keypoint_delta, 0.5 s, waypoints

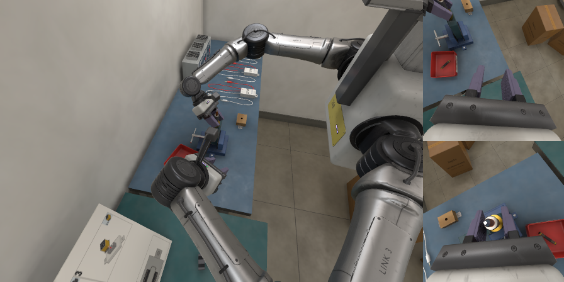R 43 568 560, 64 67 -38, -50 0 -86, 31. L 28 456 267, 49 67 56, 75 0 -66, 36. Base. Camera 735, 3 78 62, 100 -3 0

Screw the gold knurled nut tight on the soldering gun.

R516500519491500462446500459 L500499499 B500500500
